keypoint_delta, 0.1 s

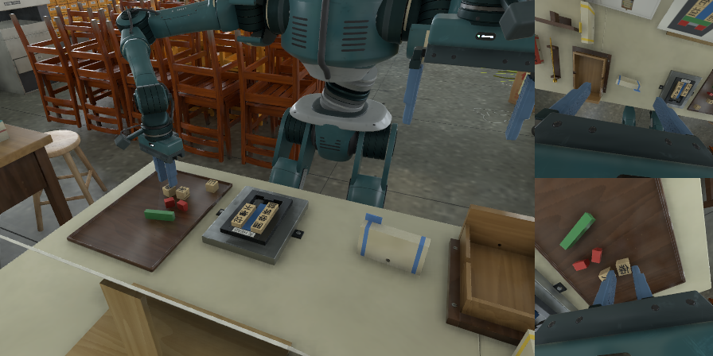R -259 487 756, 0 100 0, -79 0 61, 29. L 240 191 424, 0 100 0, -91 0 42, 110. Base. Camera 538, -1 54 84, 100 2 0

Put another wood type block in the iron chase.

R499506499
